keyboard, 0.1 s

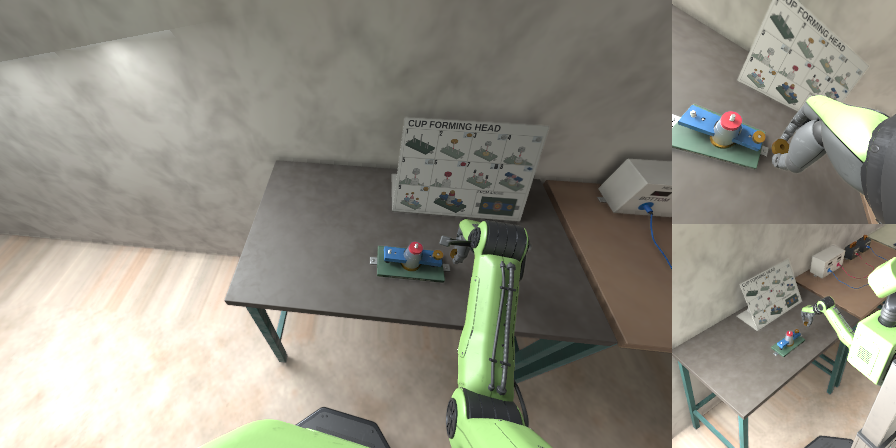R 300 606 391, 0 100 0, 31 0 95, 13, tips 15 27 124, 15 63 125, 7 46 63, -10 43 55. Base. Camera 752, 0 78 62, 100 0 0

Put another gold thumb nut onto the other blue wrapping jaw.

> a2 r1 x13
